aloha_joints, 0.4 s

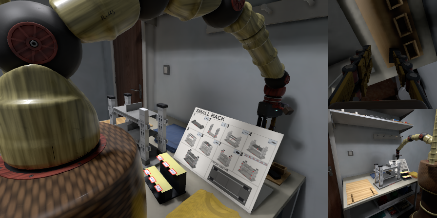R joints 5 58 21 48 0 54 -75, 807 -70 166, -1 0 -100, 94 -35 -1, 39. Torso joints 422. Base. Camera 40 -359 514, 55 78 -29, 82 -58 1
[0.091, 1.004, 0.364, 0.829, -0.001, 0.947, -1.303, 0.30, 0.422, 0.000, 0.000, 0.000]

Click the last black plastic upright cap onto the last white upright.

[0.164, 1.199, 0.309, 0.686, 0.001, 0.947, -1.327, 0.30, 0.422, 0.000, 0.000, 0.000]
